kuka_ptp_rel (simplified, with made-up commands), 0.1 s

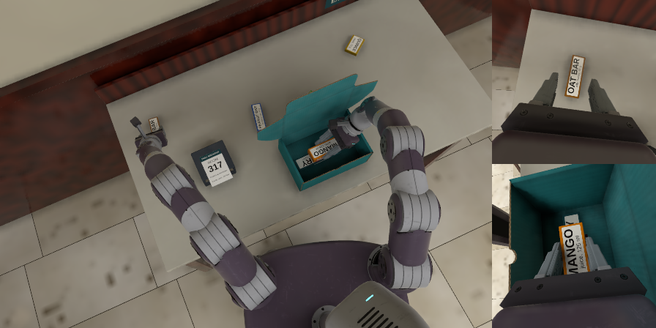R joints 5 45 36 62 -139 -62 -142, 478 -92 833, -21 60 -77, 95 33 0, 45. L joints 34 50 30 61 -89 -13 -106, 604 491 841, 63 16 -76, 24 -97 0, 59. Torso joints 679. Base. Camera 31 147 2119, 31 2 -95, -10 -99 -6

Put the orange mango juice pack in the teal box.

R: PTP_REL {A1 -0.01, A2 0.21, A3 -0.05, A4 -0.15, A5 0.01, A6 0.00, A7 0.01}
R: GRIP(61.1)
